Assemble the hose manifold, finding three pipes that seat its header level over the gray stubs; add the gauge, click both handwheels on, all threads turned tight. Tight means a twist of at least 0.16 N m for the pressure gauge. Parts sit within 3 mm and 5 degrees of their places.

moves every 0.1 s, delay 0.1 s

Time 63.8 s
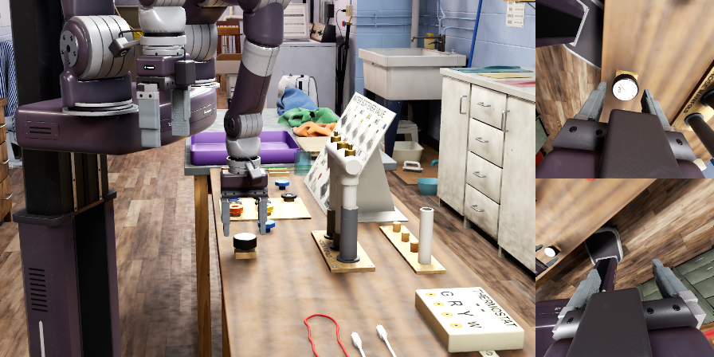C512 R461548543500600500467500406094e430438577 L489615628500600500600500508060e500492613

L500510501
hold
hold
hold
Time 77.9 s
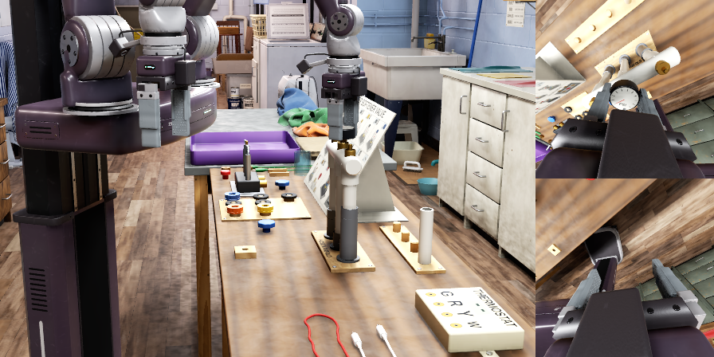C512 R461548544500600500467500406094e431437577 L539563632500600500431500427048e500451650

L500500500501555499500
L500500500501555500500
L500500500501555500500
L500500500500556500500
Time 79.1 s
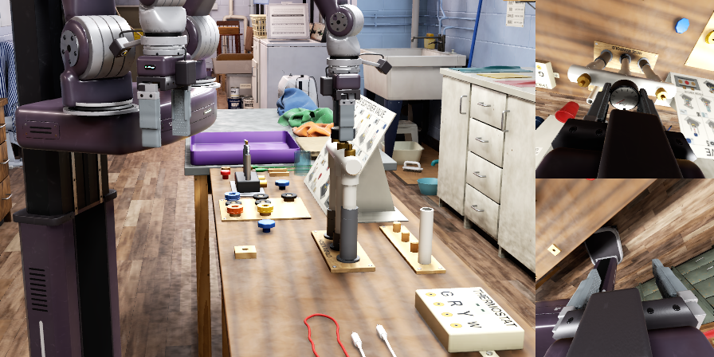C512 R461548544500600500467500406094e431437577 L539563632501600501500499600048e500452650

hold
hold
L499500500499500500513
hold
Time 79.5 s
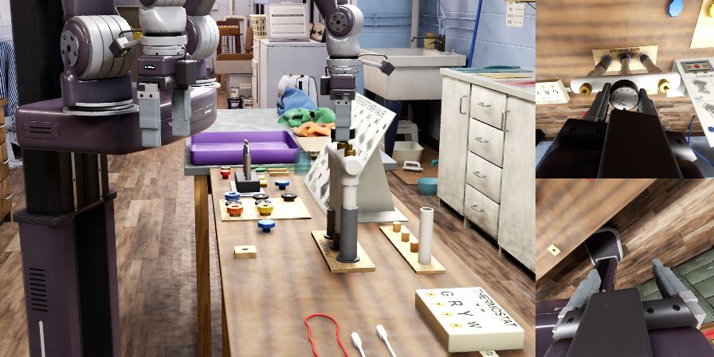C512 R461548544500600500467500406094e431437577 L539563632501600501516499599048e500452650

hold
hold
L500499501500493500500
L500499501500473500500
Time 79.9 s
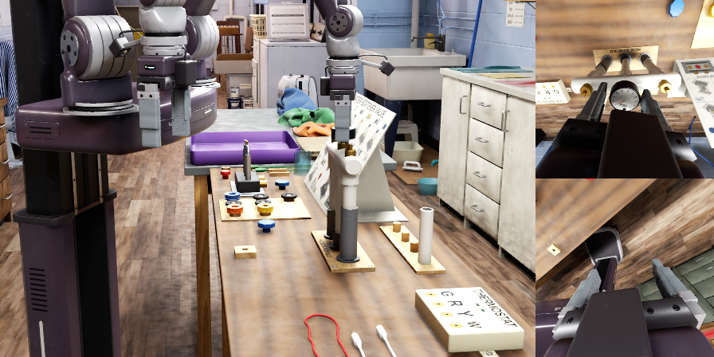C512 R461548544500600500467500406094e431437577 L539564632501600500516500599061e500452650

L499499501500455500500
L499499500499447500500
Re500501500 L499499500499445500500e503497499
L499499501500445500500
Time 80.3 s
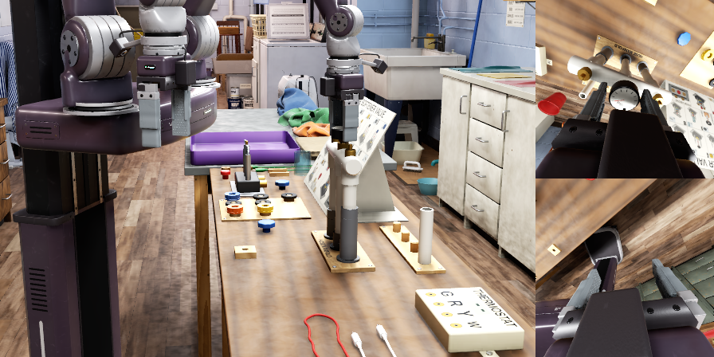C512 R461548544500600500467500406094e431437577 L539563632500600500463500593061e500452650

L499500501500445500500
L499500500499445500500
L500499500499445500500
L500499501500445500500
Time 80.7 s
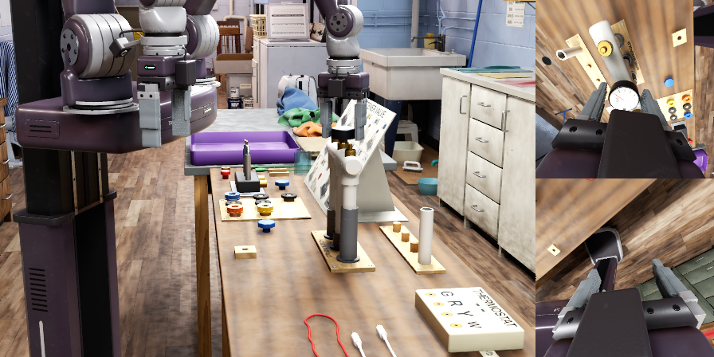C512 R461548544500600500467500406094e431438577 L539564632501600500404501529061e501451650

L499499501500445500500
L499499500499445500500
L499499500499445500500
L499499501499445500500
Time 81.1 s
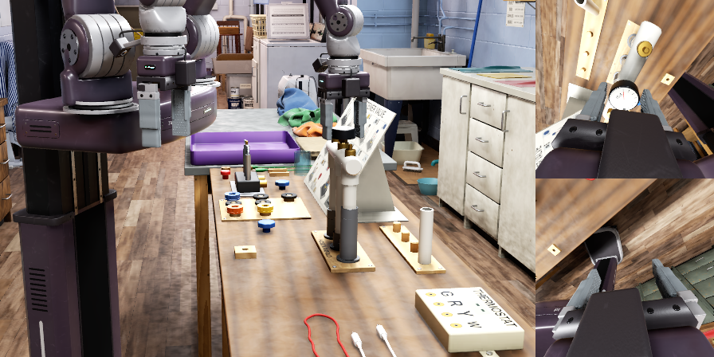C512 R461548544500600500467500406094e431438577 L539563632501600500408501461061e501451650

L499500501500445500500
L499500501500445500500
L499499500499445500500
L499499500499445500500
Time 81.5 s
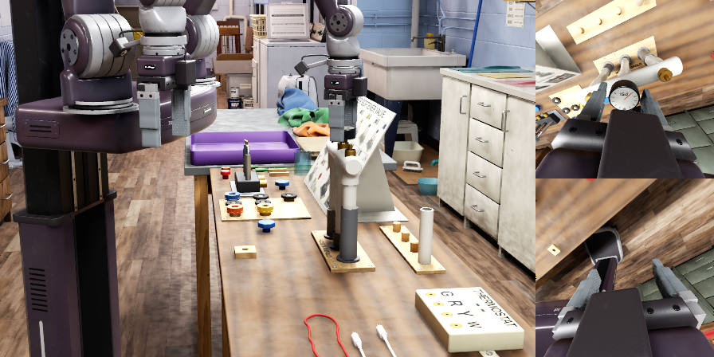C512 R461548544500600500467500406094e431438577 L539564632501600501464501407061e501451650

L499499501499445500500
L500499501499445500500
L500499500499445500500
L499500500500445500500
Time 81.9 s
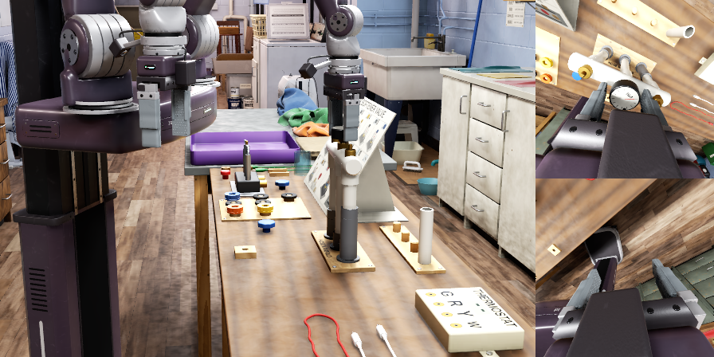C512 R461548544500600500467500406094e431438577 L539563632500600500541500409061e501451650

L499499500500445500500
L499499500499445500500
L500499501499452499500
L499500501500471499500
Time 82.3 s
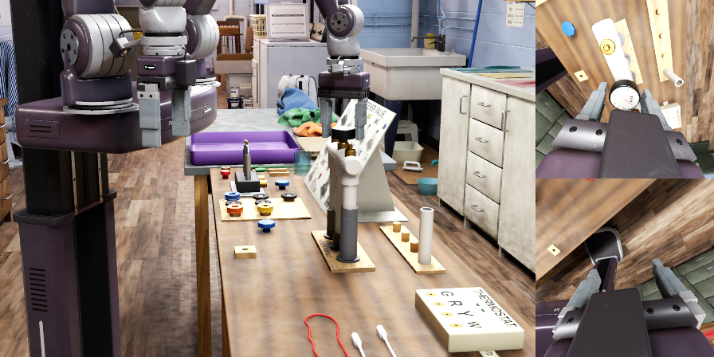C512 R461548544500600500467500406094e431438577 L539563632500600500594500466061e501451650

L499499501500490500500
hold
L500499500500501500460
L499500500500500500460
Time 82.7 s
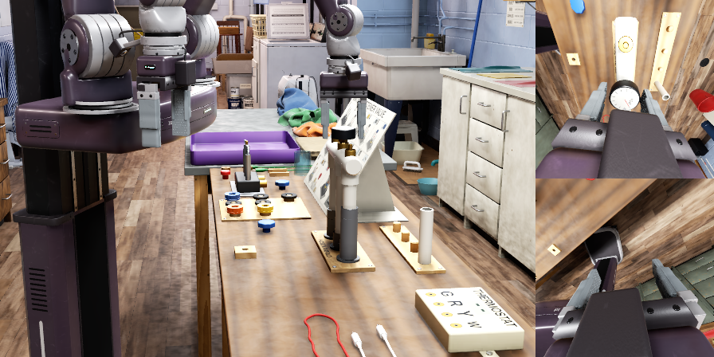C512 R461548544500600500467500406094e431438577 L539563632500600500600500491061e500451650

L499500500500500500490
L499500500500500500490
L499500500500507500490
L499500500500527500500
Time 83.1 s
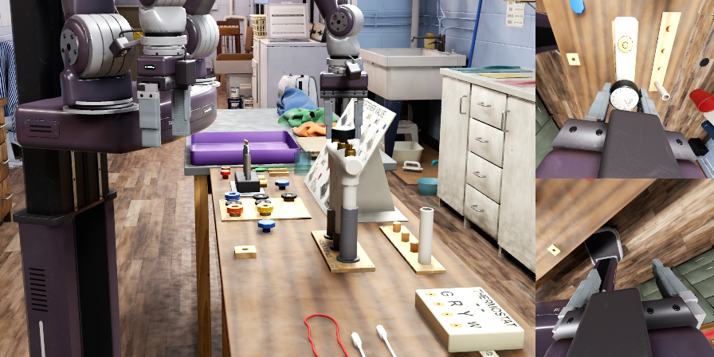C512 R461548544500600500467500406094e431438577 L539563632501600500600499490048e500451650

L499500500500545500500
L499500501501553500500
L499500501501555500500
L499500500501555500500
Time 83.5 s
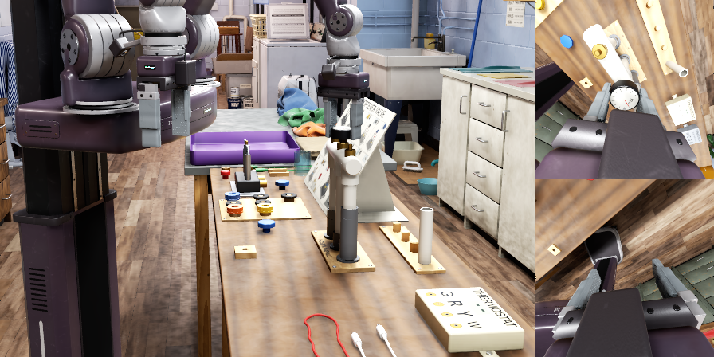C512 R461548544500600500467500406094e431438577 L539563632501600500567499426048e500451650

L499500500501555500500
L499500501501555500500
L500500501501555500500
L500500500501555500500
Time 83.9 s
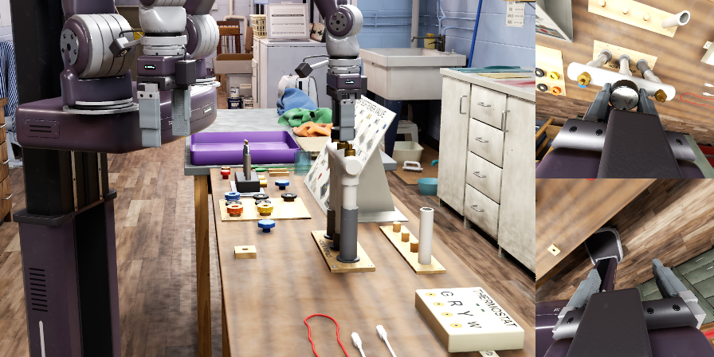C512 R461548544500600500467500406094e431438577 L539563632501600500504500400048e500451650

L500500500501555500500
L499500500501556500500
L499500500501555500500
L499500500501555500500
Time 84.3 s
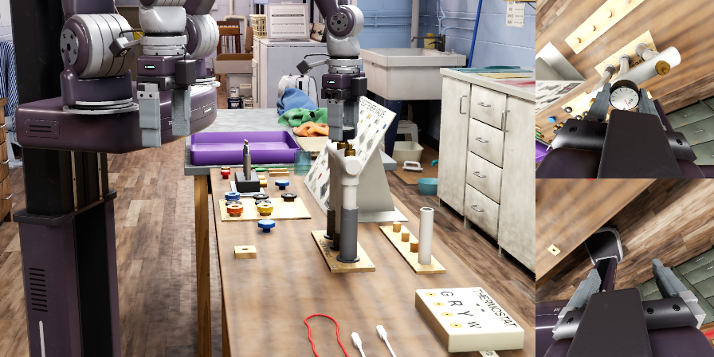C512 R461548544500600500467500406094e431438577 L539563632500600500431500428048e501451650

L499500500501555500500
L499500500501555500500
L500500500500555500500
L500500501500555500500
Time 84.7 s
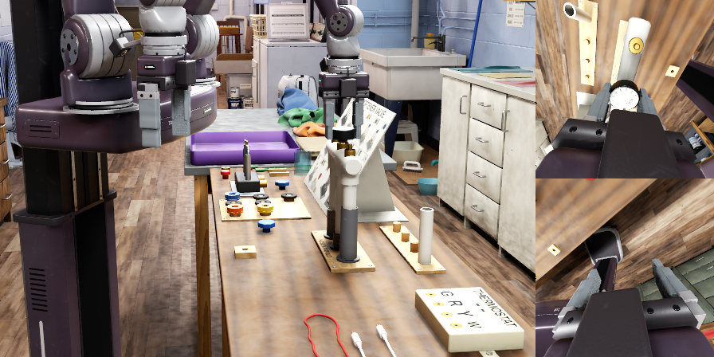C512 R461548544500600500467500406094e431438577 L539563632500600500400500508048e501452650

L499500500500555499500
L499500500500555499500
L499500500500555499500
L500500500500555500500
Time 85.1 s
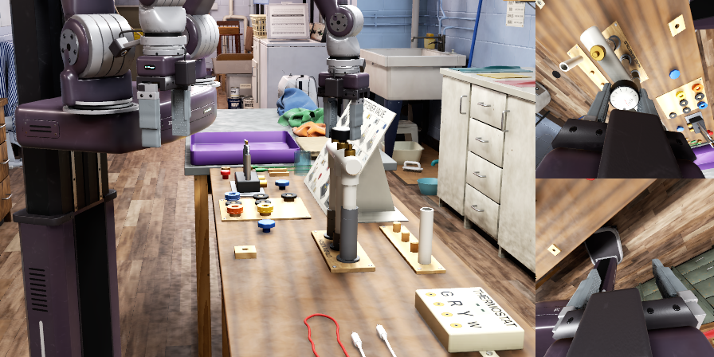C512 R461548544500600500467500406094e431438577 L539564632500600500429500570048e500451650

L500500500500555500500
L500500500500555500500
L499500500500549500500
L499500500500529500500
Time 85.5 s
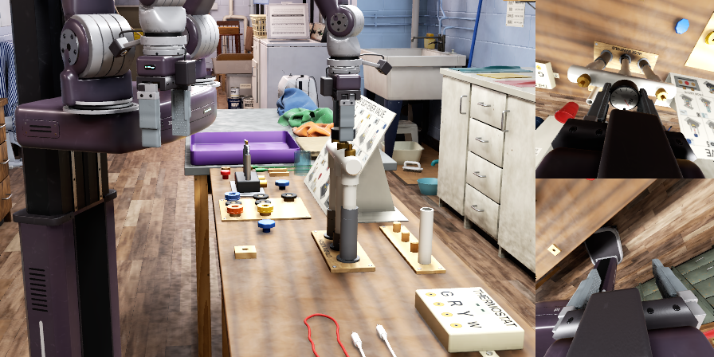C512 R461548544500600500467500406094e431438577 L539564632500600501508499600048e500452650

hold
hold
L499500500499500500513
hold
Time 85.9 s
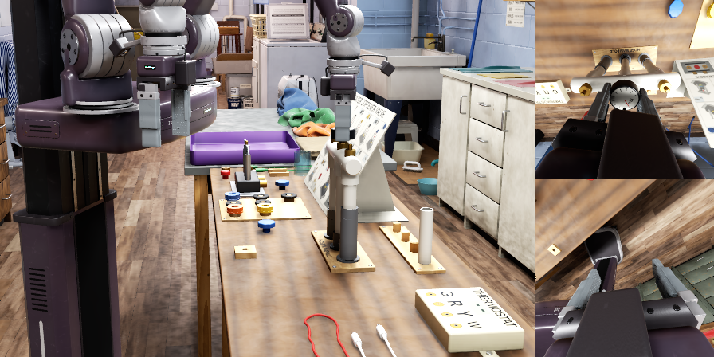C512 R461548544500600500467500406094e431438577 L539564632500600501516499599048e500452650

hold
hold
L500499501500499500500
L500499501500484500500
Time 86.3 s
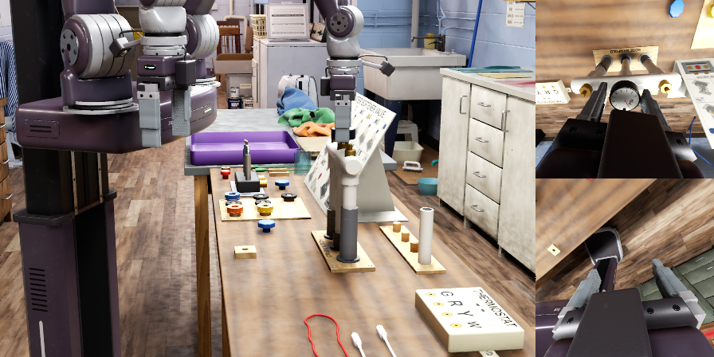C512 R461548544500600500467500406094e431438577 L539564632500600500516500599061e501452650

L499499501500463500500
L499499500500449500500
L499499500500445499500
L499500500499445499500
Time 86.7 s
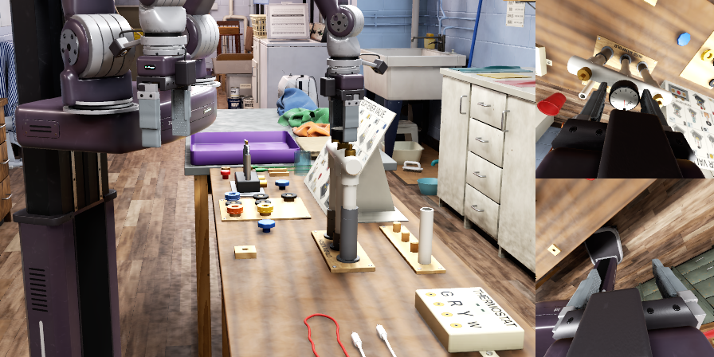C512 R461548544500600500467500406094e431438577 L539564632500600501454500589061e500452650

L499500501499445500500
L499499501499445500500
L500499501500445500500
L499499500500445500500
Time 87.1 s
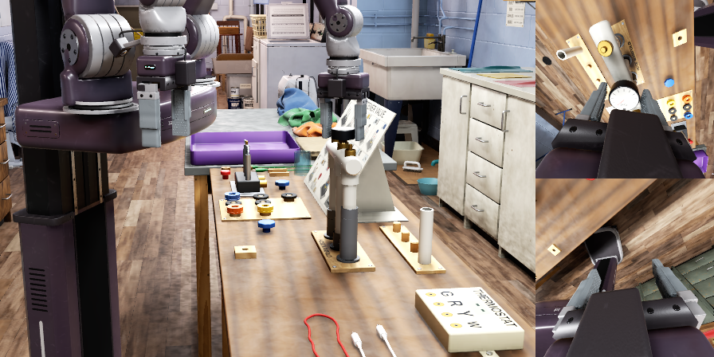C512 R461548544500600500467500406094e431438577 L539564632501600500404501529061e500452650

L499500500499445500500
L499499501499445500500
L499499501499445500500
L500499501499445500500
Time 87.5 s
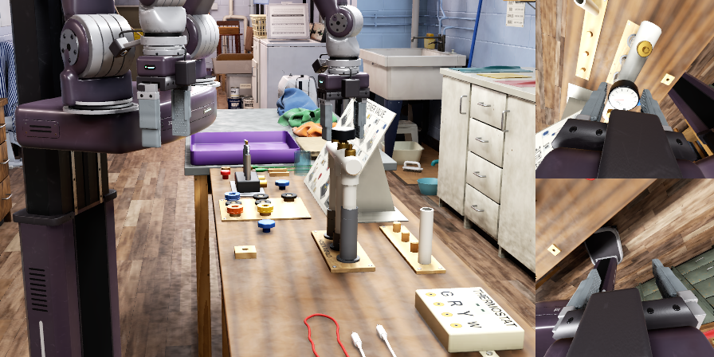C512 R461548544500600500467500406094e431438577 L539564632501600500412501452061e500452650

L500500500499445500500
L499500500499445500500
L499499500500445500500
L499499501500445500500
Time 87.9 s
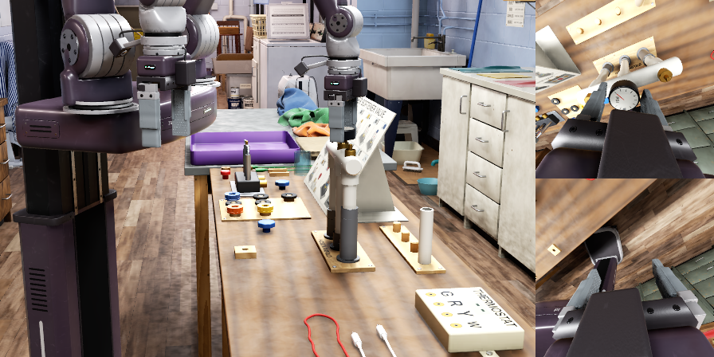C512 R461548544500600500467500406094e431438577 L539564632501600500473501404061e500452650

L499499501499445500500
L500499500499445500500
L500499500499445500500
L499500500499445500500
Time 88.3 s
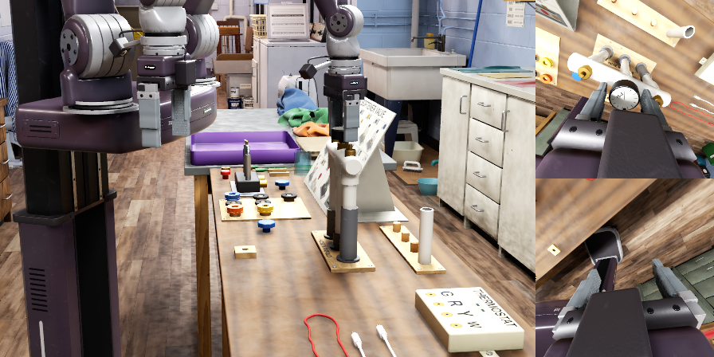C512 R461548544500600500467500406094e431438577 L539564632500600501541500409061e500452650

L499499501499445500500
L499499501499445500500
L499499501500446500500
L499500500500461500500
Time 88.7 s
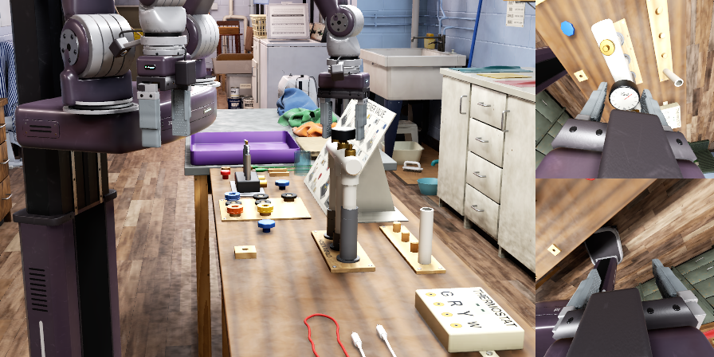C512 R461548544500600500467500406094e431438577 L539564632500600500594500466061e500452650

L499500500500482500500
hold
L499499501500500500460
L500499501500500499460
